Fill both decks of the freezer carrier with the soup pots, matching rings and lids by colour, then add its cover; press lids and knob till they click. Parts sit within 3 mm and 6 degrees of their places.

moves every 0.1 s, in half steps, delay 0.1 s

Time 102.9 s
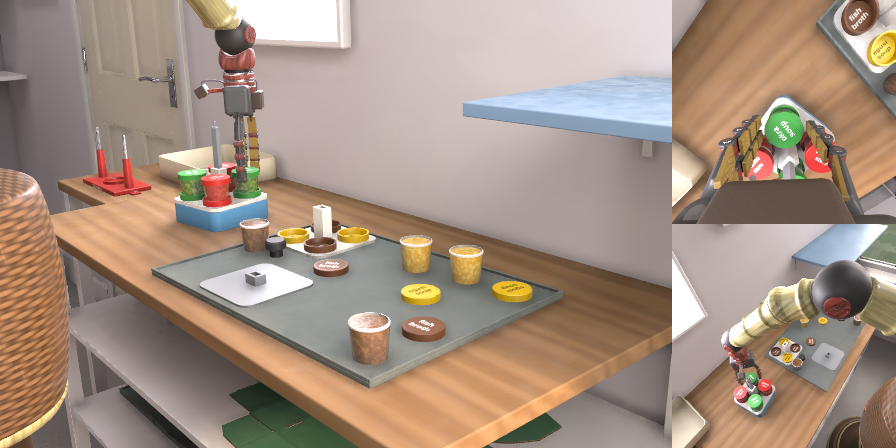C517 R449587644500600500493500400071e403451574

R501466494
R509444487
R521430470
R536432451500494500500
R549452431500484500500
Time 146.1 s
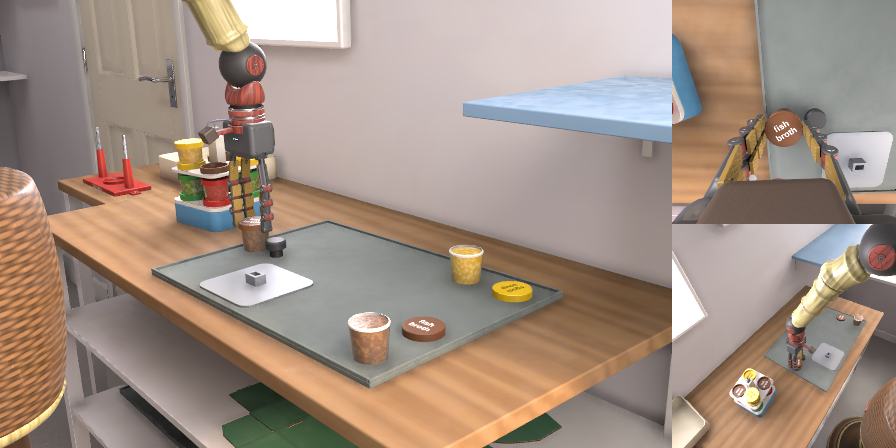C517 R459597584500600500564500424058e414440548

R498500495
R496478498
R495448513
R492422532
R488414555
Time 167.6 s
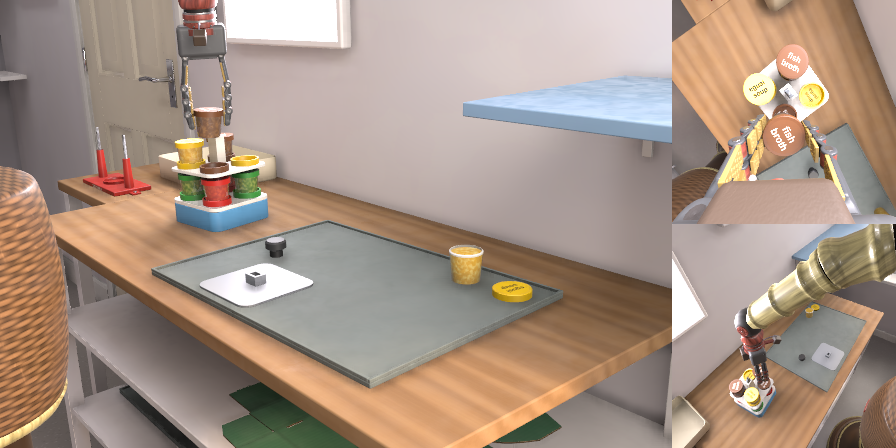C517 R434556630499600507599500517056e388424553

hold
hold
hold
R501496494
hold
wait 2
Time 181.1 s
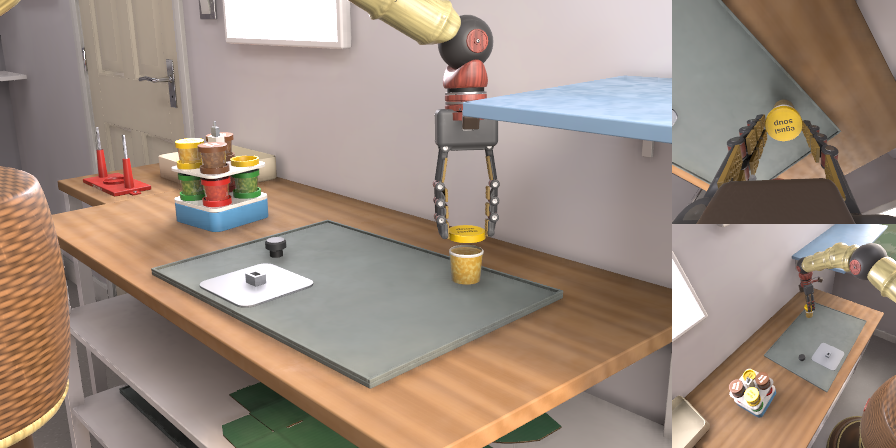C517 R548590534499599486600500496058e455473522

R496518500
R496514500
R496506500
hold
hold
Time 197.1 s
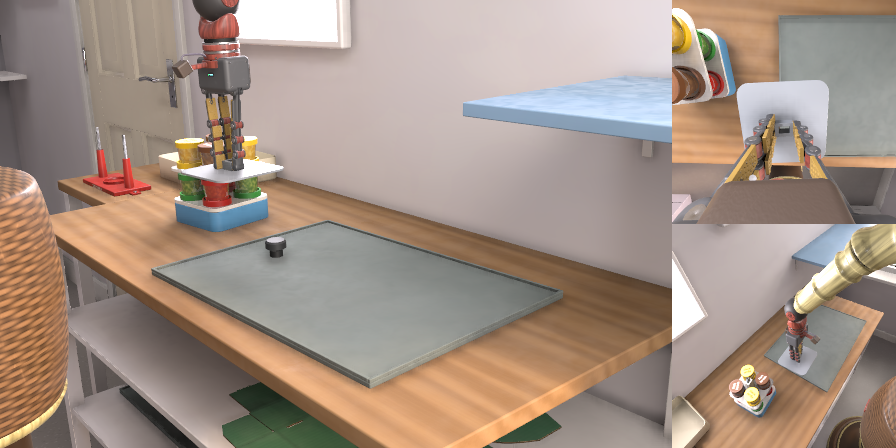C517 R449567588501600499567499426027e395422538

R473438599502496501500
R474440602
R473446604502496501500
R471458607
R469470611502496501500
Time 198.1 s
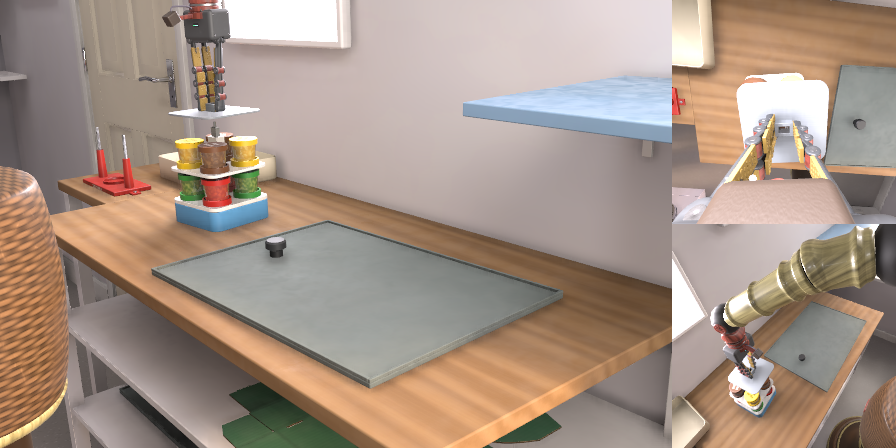C517 R436550640500600499571499430027e389428560

hold
hold
R500496496
hold
hold
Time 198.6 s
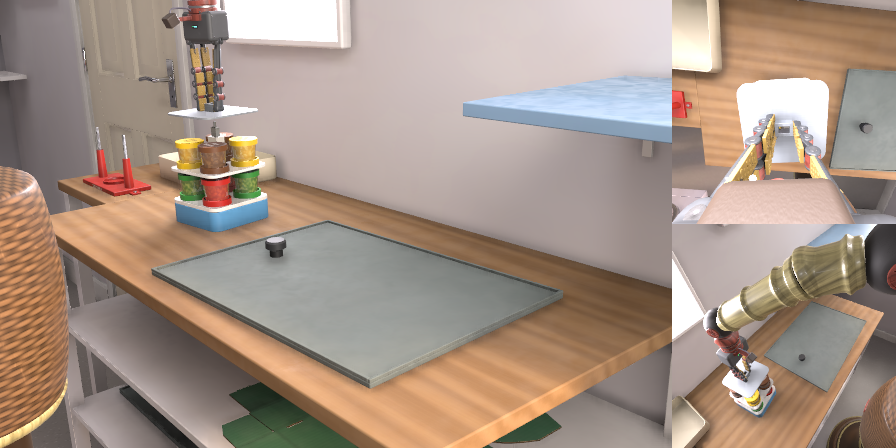C517 R434550644500600500571500430027e389430563

hold
hold
R500494496
hold
R500496496
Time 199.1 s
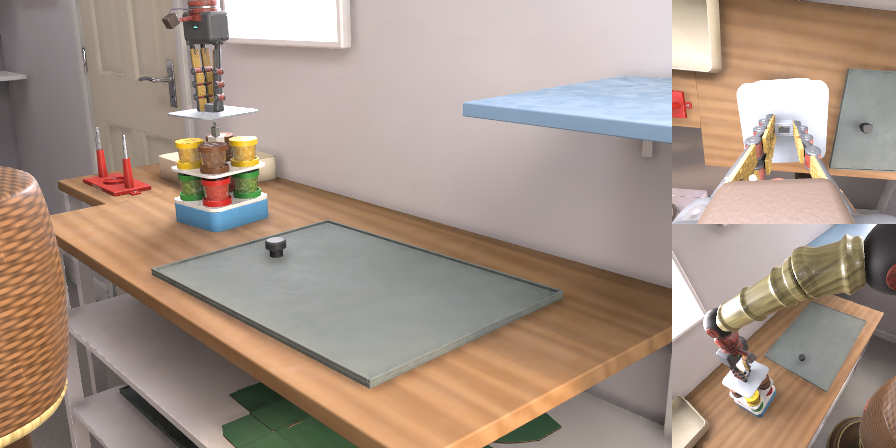C517 R435550644500600500571500430027e389430563

hold
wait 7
R502512496
R502526496
R500532496
R499522497
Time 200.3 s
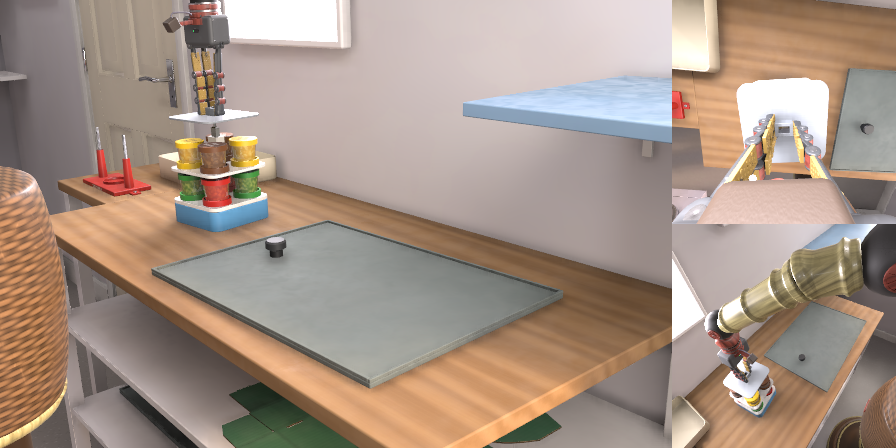C517 R435553643500600500571500430027e390431564

R497518496
R499516497
R499510497
hold
hold
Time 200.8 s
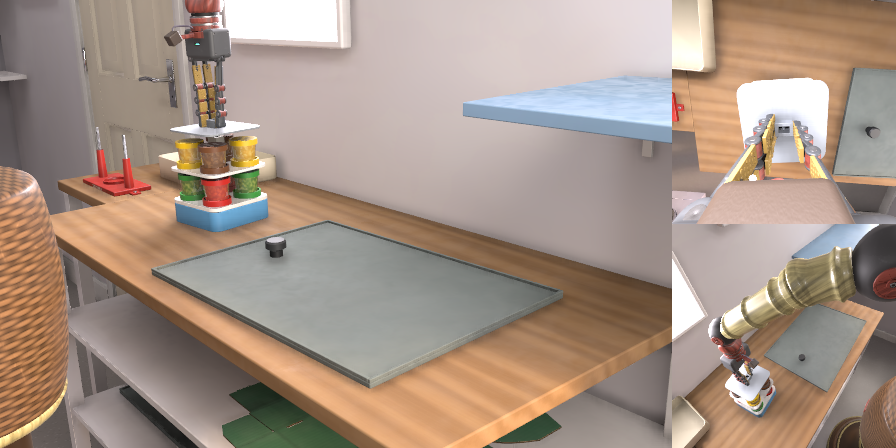C517 R435559644500600500571500430027e391433565

hold
hold
hold
R500504496
R500512496
R500516496
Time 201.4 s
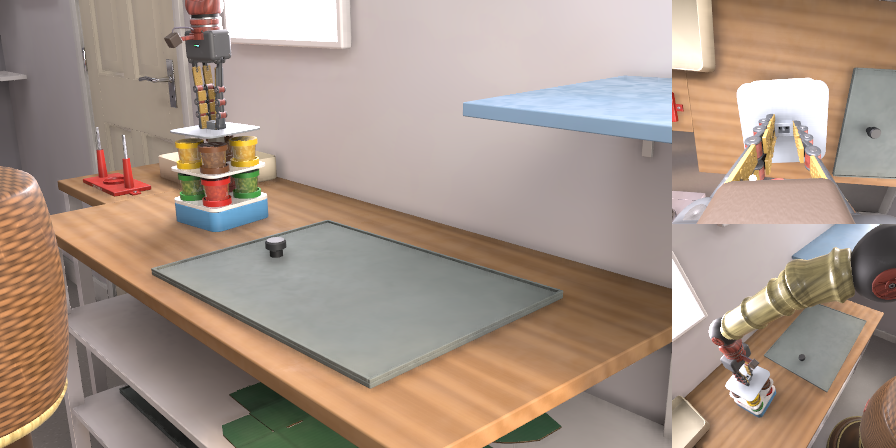C517 R435560644500600500571500430027e391433565

R500514496
hold
R500500496
hold
hold
R500500496500498500529
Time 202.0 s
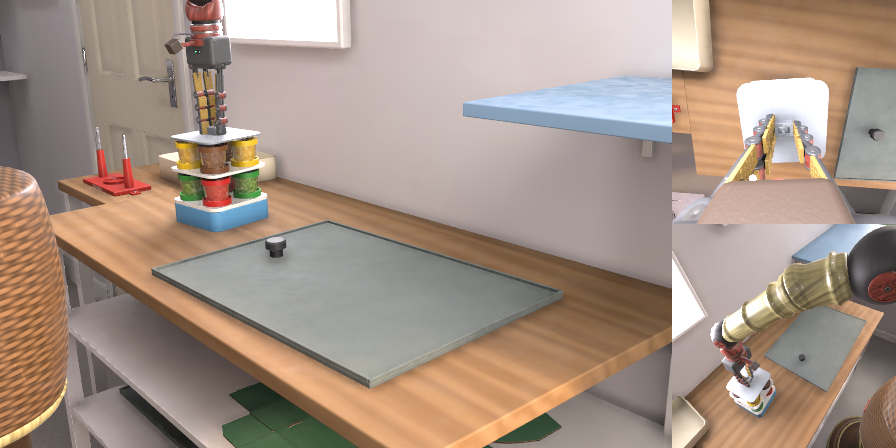C517 R435562644500600500571500430027e391435566

hold
hold
hold
hold
hold
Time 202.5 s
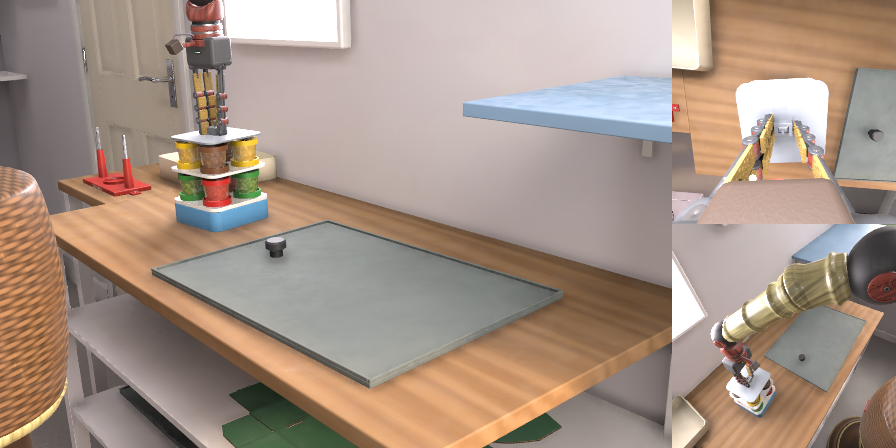C517 R435563643500600500572500430035e391435566

hold
hold
R499498497
hold
R499488497
R500468496
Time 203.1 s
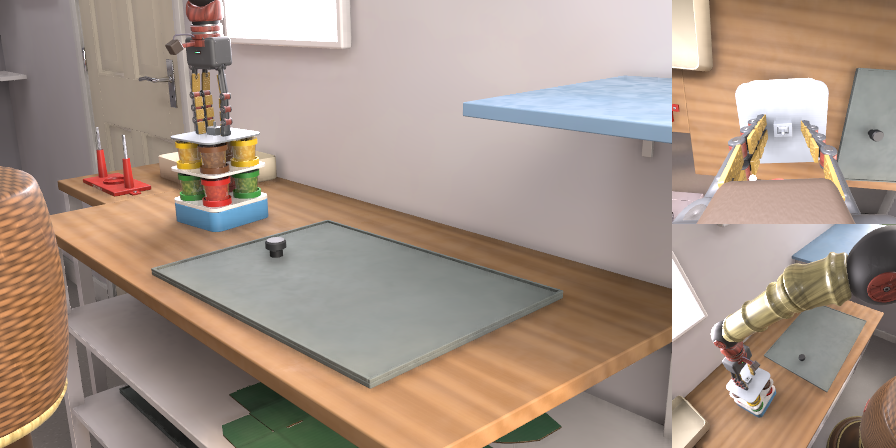C517 R435563643500600500572500430056e391435566

R503442490
R507422479
R515430460
R527454442500502500500
R536490426
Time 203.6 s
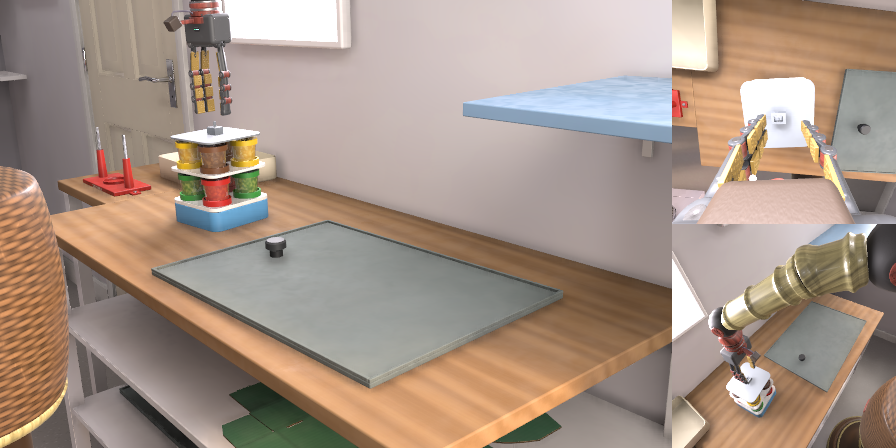C517 R436550640501600501572500430056e389428560

R542520416499504502500
R542542411
R542550411500504500500
R539554412498504499500
R539552412498504499500
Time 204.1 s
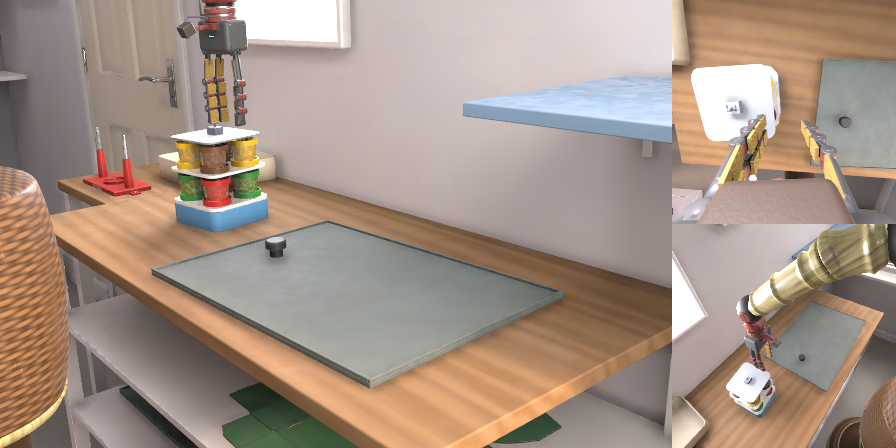C517 R446556620499600501570501429056e394425551

R539552412498504499500
R542552411501504498500
R542554411501504498500
R541552413499504497500
R541552413498504499500
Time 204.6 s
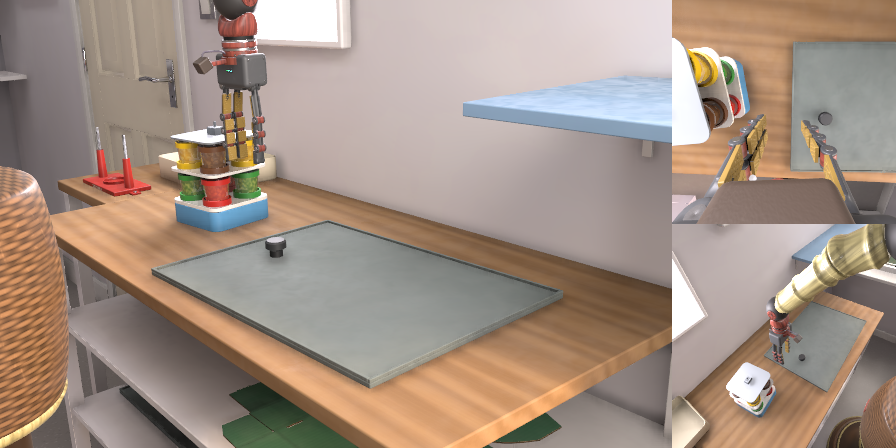C517 R457570598500600501567501426056e401428545

R540552415498504499500
R538550418500504500500
R532542429
R526532444499502497500
R516522459498502499500
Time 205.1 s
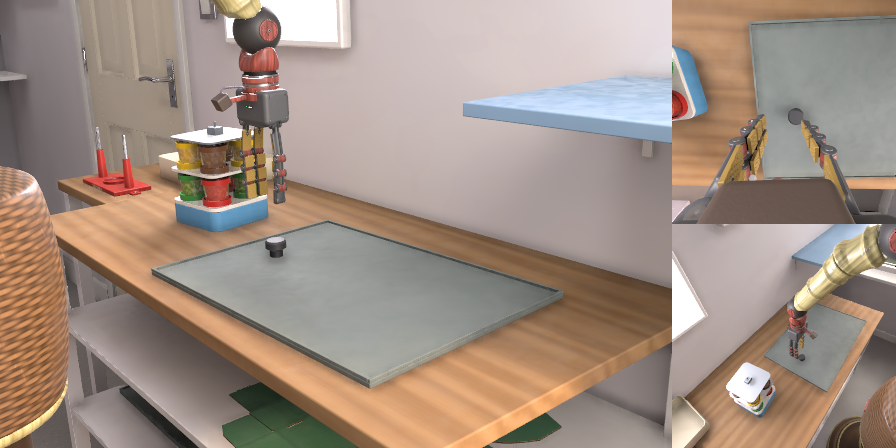C517 R467583578499600501565501424056e411433539

R509512475
R504502489
hold
R498496499
hold
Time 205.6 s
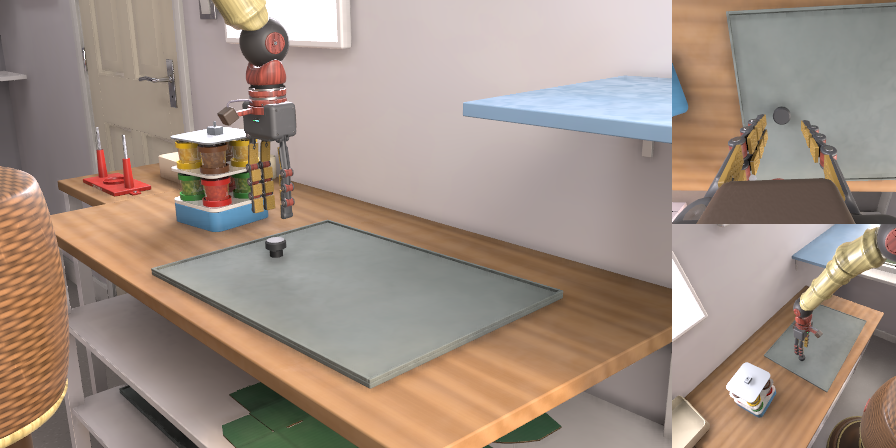C517 R469587572500600500564501423056e414435537

hold
hold
hold
hold
R498496499
hold
hold
R498498499
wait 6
R497512501
R496530503
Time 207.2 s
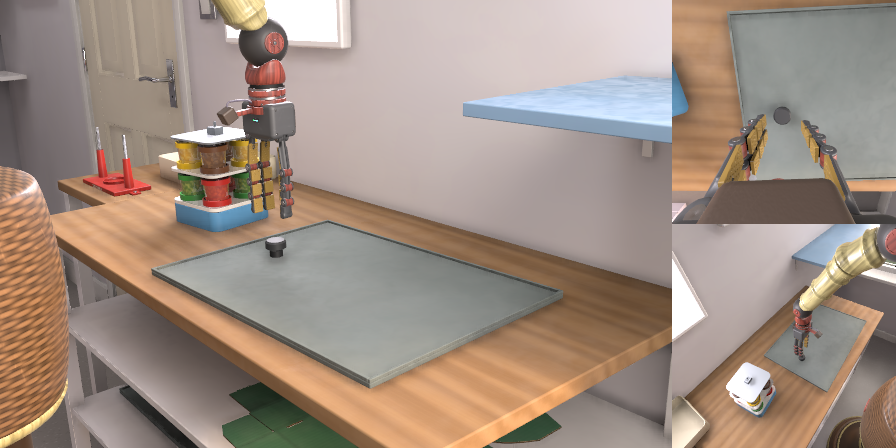C517 R469587573500600500564500423056e414435538

R496550503
R499556502
R498550499
R496538498
R498526499
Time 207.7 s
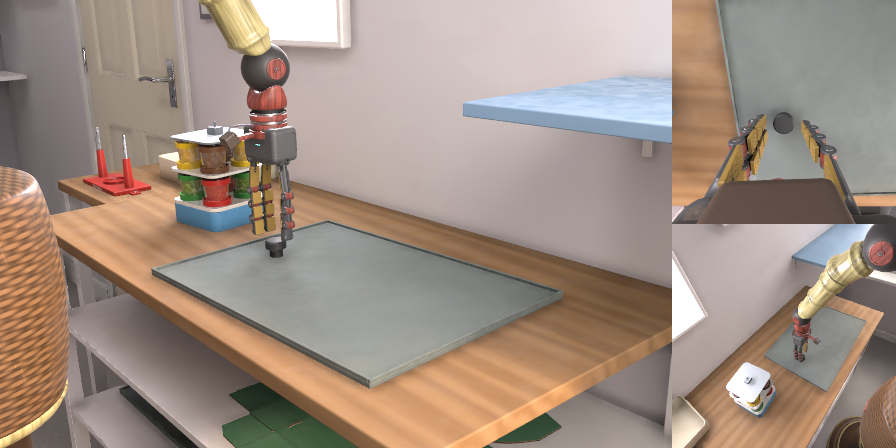C517 R469599573499600500564500423056e419442541

R496522498
R498512499
hold
hold
R499496497
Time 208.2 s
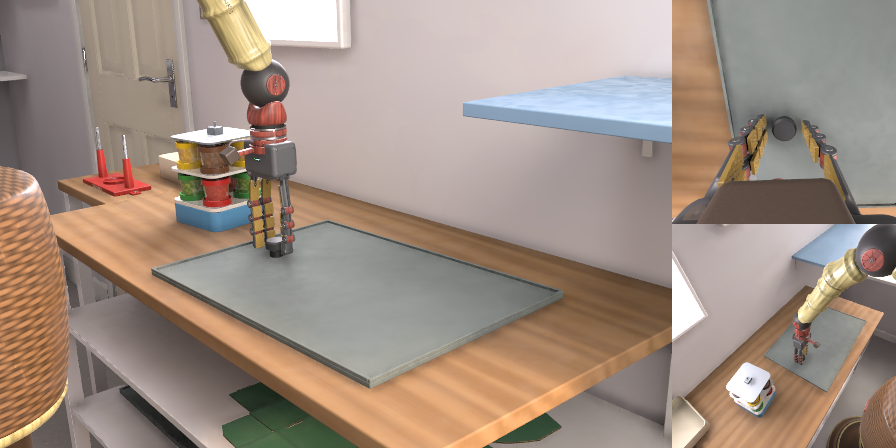C517 R468604574500600500564500423056e421446543

hold
R499498497500500500460
R498498499500500500460
R498498499500500500460
hold
R499496497
R499496497501500498460
R499496497501500498460
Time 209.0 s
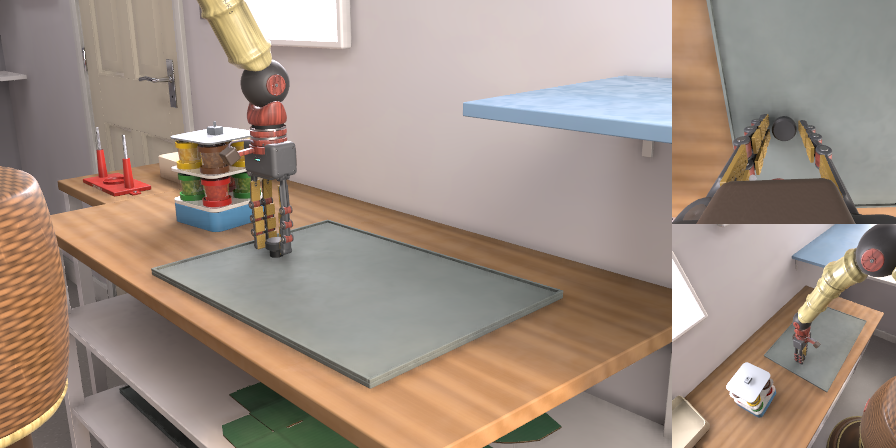C517 R469604573500600500564500423043e421446543

R498496499500500500461
hold
hold
hold
hold
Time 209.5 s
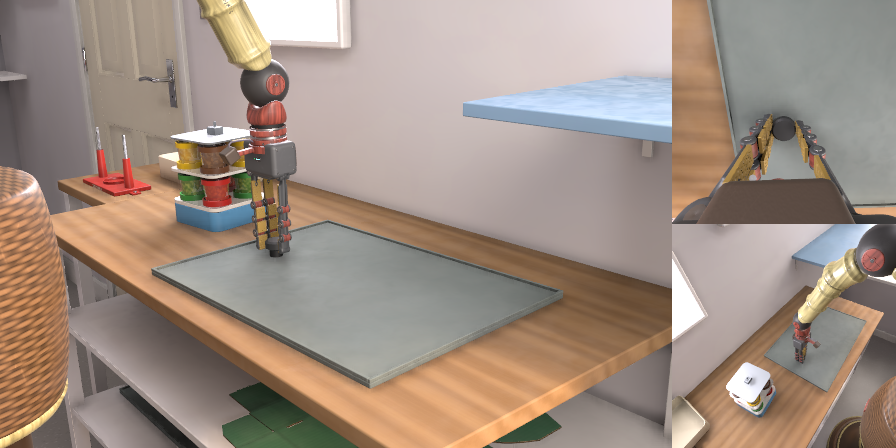C517 R469604574500600500564500423035e421446543

R499486497
R499466497
R499438502
R494412506
R490398518
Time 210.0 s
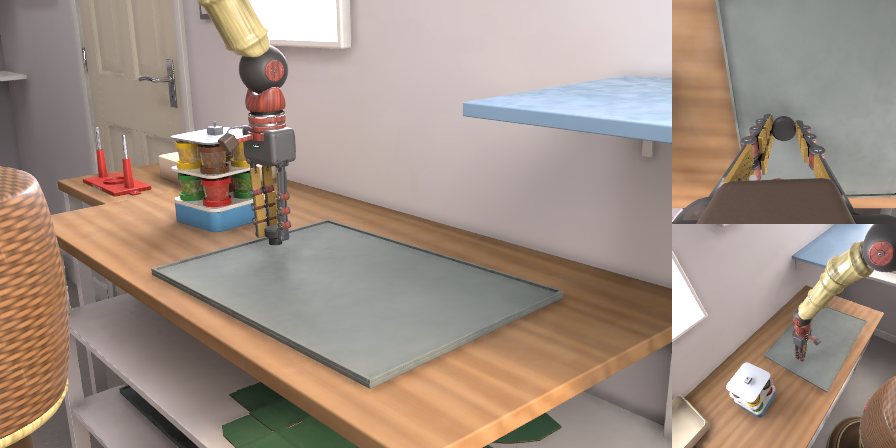C517 R468596574500600500564500423035e418442541

R484394533
R476404548
R471414566
R464428578
R461440588
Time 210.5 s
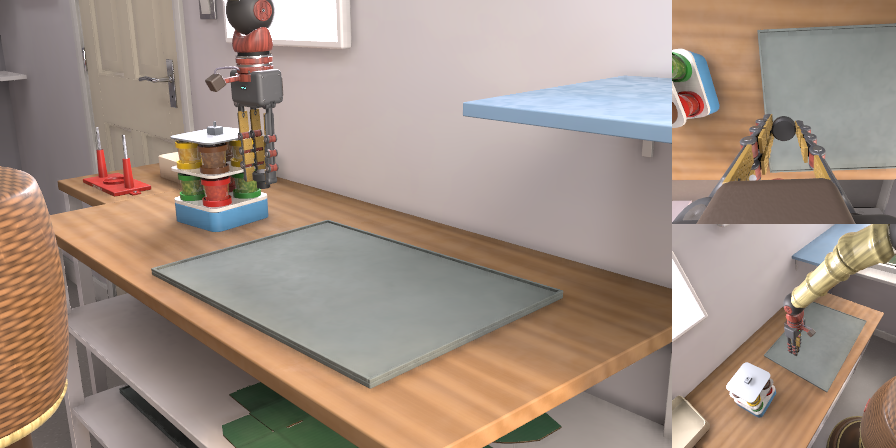C517 R463572585501600500564499423035e406429539

R457450591
R458454593
R458454593
R456454592
R456454592
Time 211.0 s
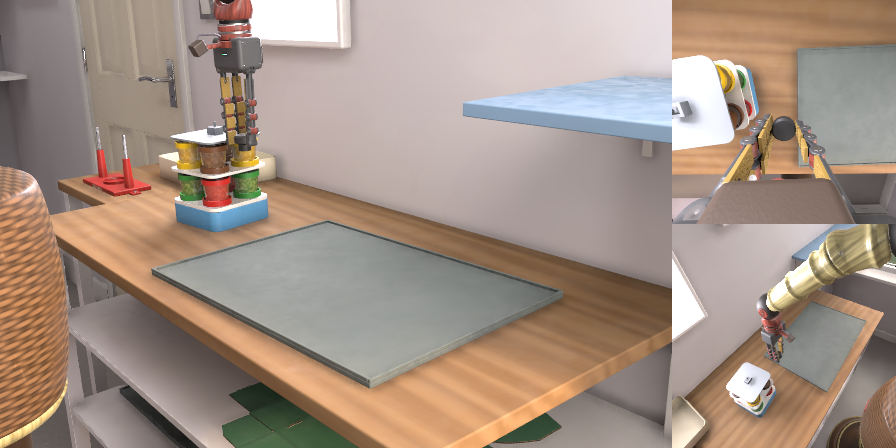C517 R453560609501600499564499423035e398426547

R458456593
R459456591
R459456591
R461456584
R464462574
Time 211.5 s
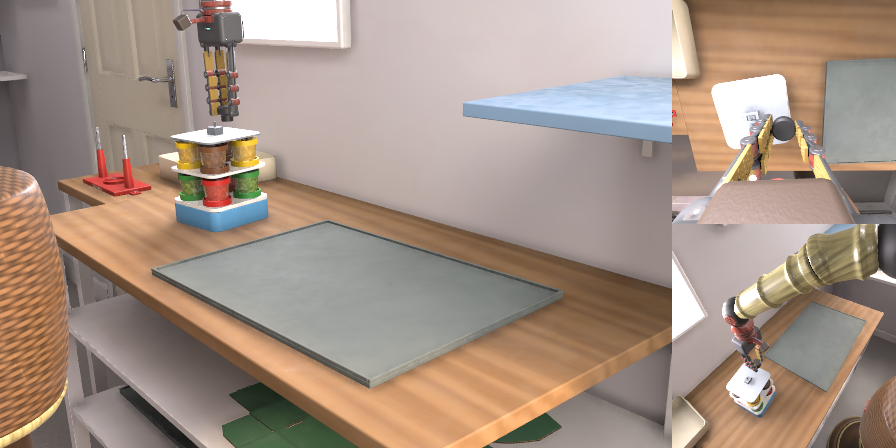C517 R442550633501600499564499423035e392427556

R472470555
R481478540
R489484524
hold
hold
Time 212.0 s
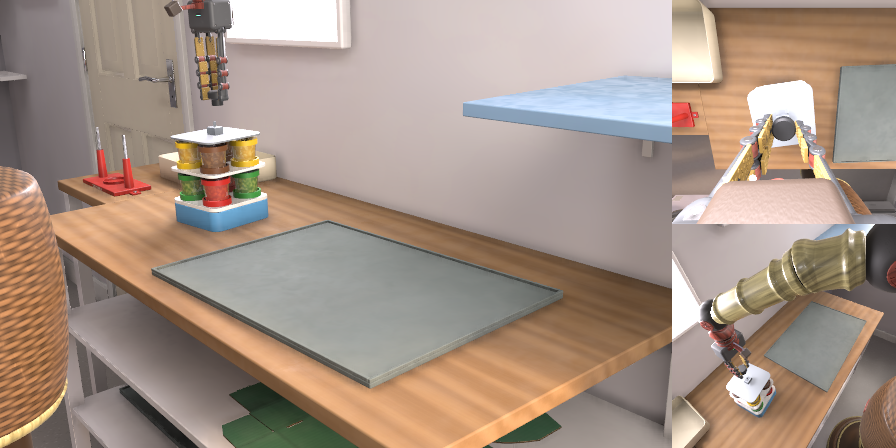C517 R437545645500600500564499423035e389429562

hold
hold
R499496497
hold
hold
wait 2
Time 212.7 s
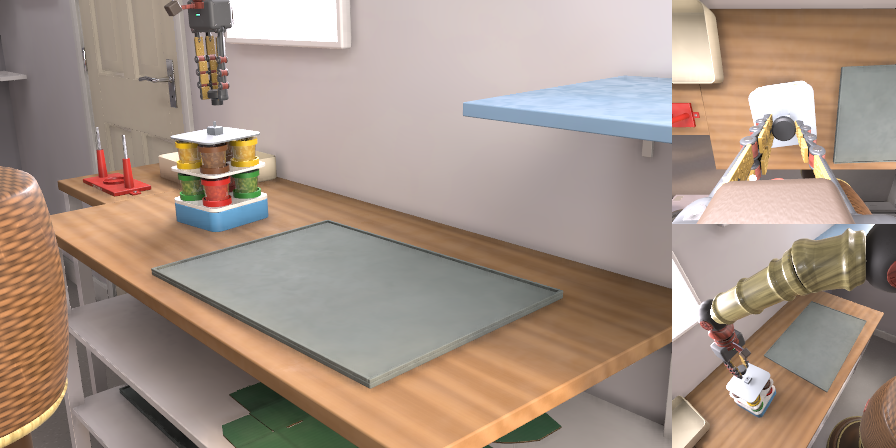C517 R437545645500600500564500423035e389429562

hold
hold
hold
R500494496
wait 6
R493512492
R487528486
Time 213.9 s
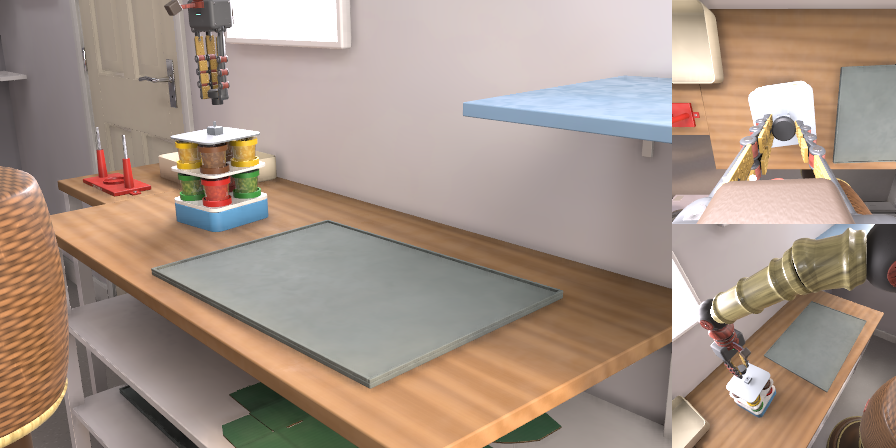C517 R437544645500600500564500423035e389429562

R487538486
R491534491
R497528494
R498520495
R500508496
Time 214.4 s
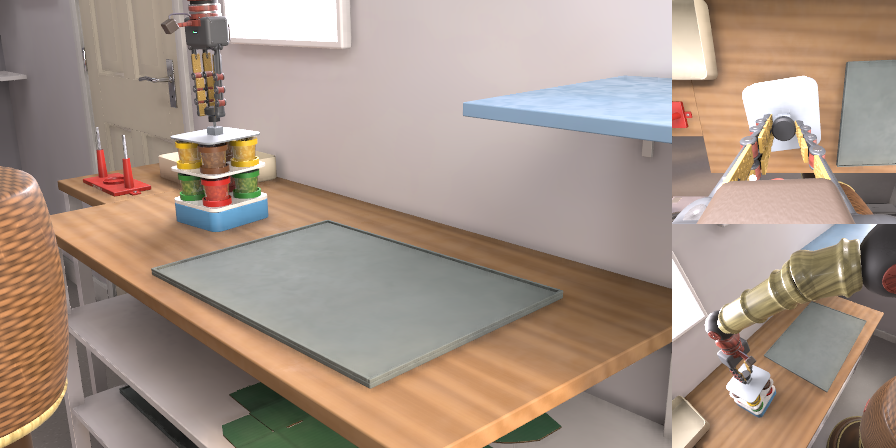C517 R435553644500600500564500423035e389431563

hold
hold
R499508497
R499520497
R499530497
R500534496
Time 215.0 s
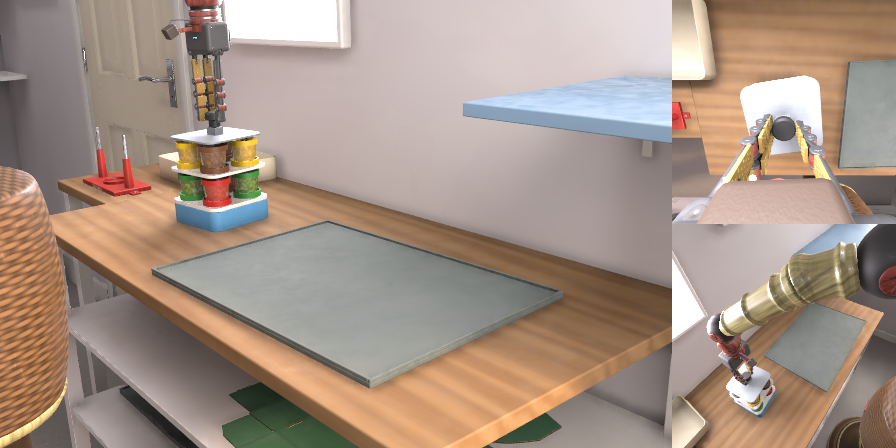C517 R435556644500600500564500423035e390432564

R500546496
R500556496
hold
R500552496
hold
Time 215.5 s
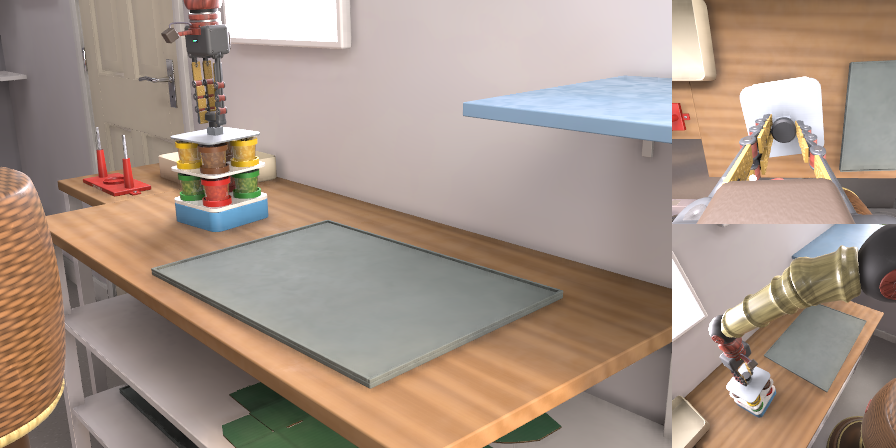C517 R435557644501600501564501423036e391434566

hold
hold
R498528495
R500516496
R500504496
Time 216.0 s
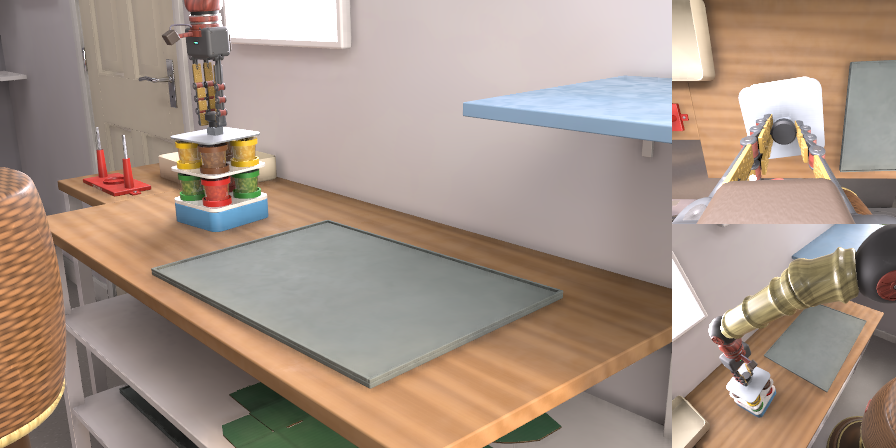C517 R435558644501600501564500423035e391434566

R499494497
R499492497
hold
hold
R499492497500500500530
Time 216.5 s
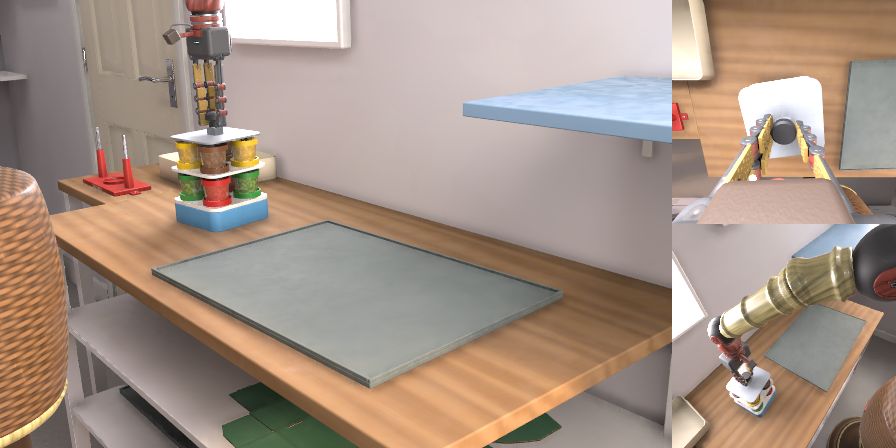C517 R435558644500600500564500423035e391433565

hold
hold
hold
hold
R500498496
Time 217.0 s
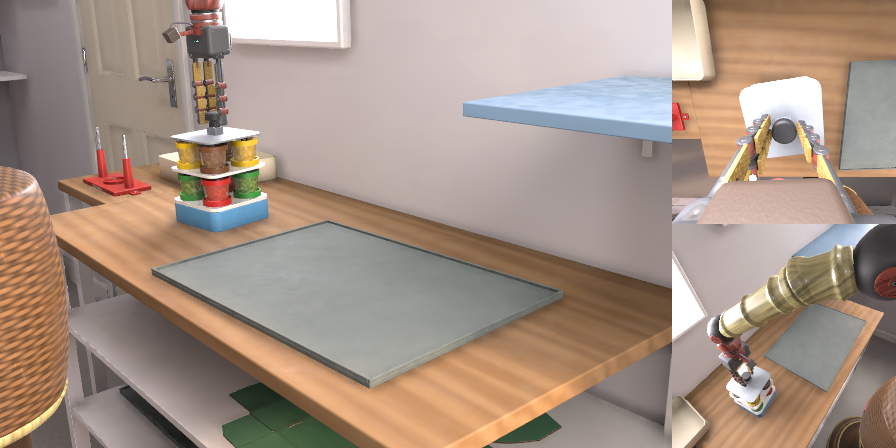C517 R435557644500600500564500423046e390433565

hold
hold
hold
hold
R499484497
R499466497
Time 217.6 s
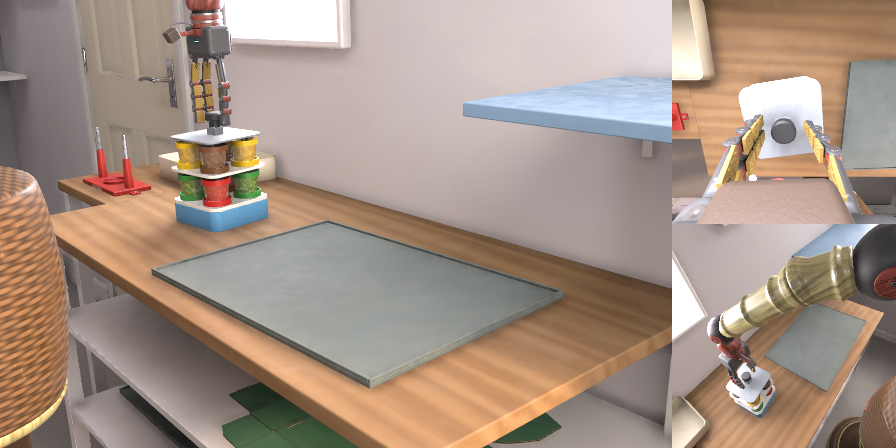C517 R435557644500600500564500423065e390433565

R498438495
R495414488
R489396478
R478398461
R467412443
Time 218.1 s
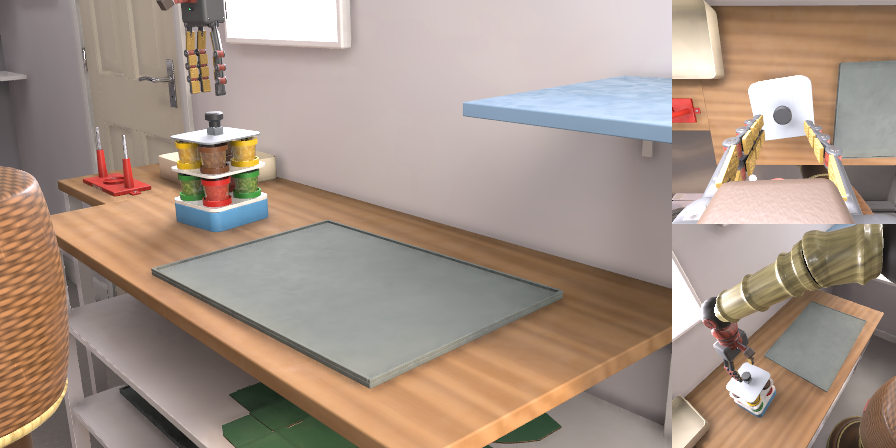C517 R434539641500600500564500423065e387426559

R460430432
R463448434
R470466447
R483480465
hold
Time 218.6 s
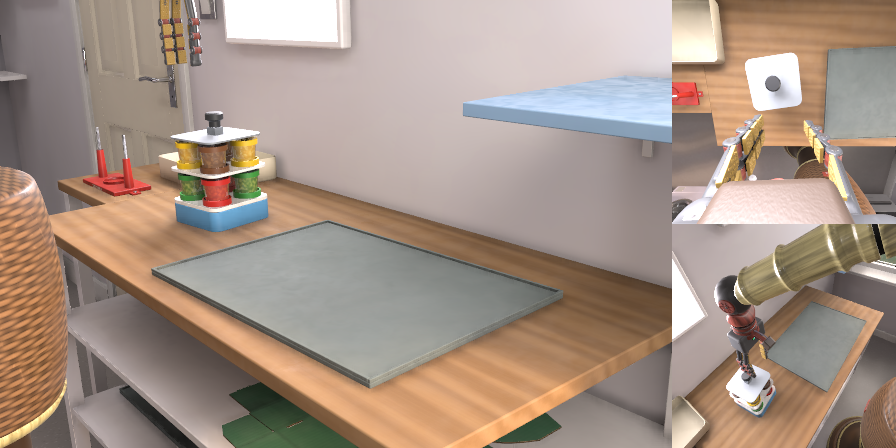C517 R425525627501600501564500423065e378414543

hold
hold
hold
hold
hold
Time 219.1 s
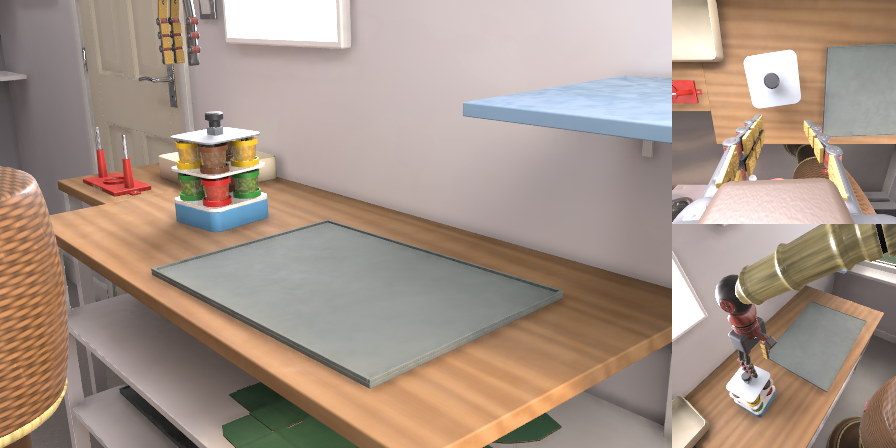C517 R425525627500600500564500423065e377413542

R498496495
hold
hold
hold
hold
